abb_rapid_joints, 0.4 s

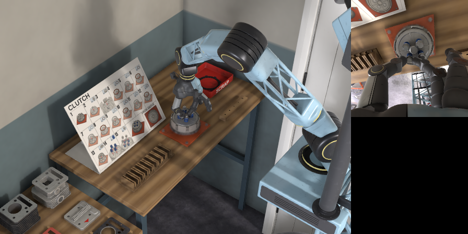R joints -50 38 -59 115 43 52 73, 633 49 113, 0 0 -100, -27 -96 0, 11, tips 0 -18 175, 30 97 176, 0 16 177, -30 96 175. Torso joints 487. Base. Camera -359 1367 1486, 47 -60 -65, -78 -63 1
MoveAbsJ [-50.1,38.4,-59.0,115.4,43.2,51.6,72.8], vmax, fine, tool0;
g_MoveTo 10.8;
Set_thumb [0.0,-18.1,175.4];
Set_index [30.3,96.7,175.8];
Set_middle [0.0,16.0,176.8];
Set_ring [-30.3,96.2,174.9];
Set_torso [486.9];
Set_base [0.0,0.0,0.0];

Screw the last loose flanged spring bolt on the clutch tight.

MoveAbsJ [-48.4,35.0,-56.2,114.7,38.0,51.0,60.1], vmax, fine, tool0;
g_MoveTo 11.4;
Set_thumb [0.0,-19.1,175.4];
Set_index [30.3,113.3,165.5];
Set_middle [0.0,15.6,177.5];
Set_ring [-30.3,110.8,166.7];
